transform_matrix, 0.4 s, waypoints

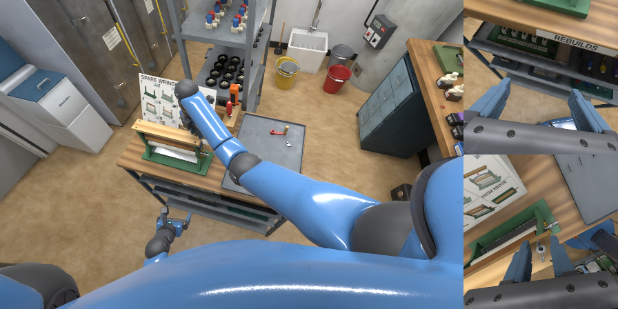R 604 56 1098, 0 0 -100, -71 -70 0, 32. L 334 193 887, 66 -13 -74, -27 -96 -8, 94. Base. Camera 97 -11 1748, 50 -8 -86, -16 -99 0
right matrix: 0.701 -0.713 0.003 0.604 -0.713 -0.701 -0.002 0.056 0.004 -0.001 -1.000 1.098; gripper: 0.032
left matrix: 0.702 -0.269 0.659 0.334 -0.249 -0.960 -0.127 0.193 0.667 -0.075 -0.741 0.887; gripper: 0.094
base: 0.000 0.000 0.000

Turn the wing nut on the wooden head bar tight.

right matrix: 0.703 -0.711 0.004 0.607 -0.711 -0.703 -0.003 0.059 0.005 -0.001 -1.000 1.104; gripper: 0.040
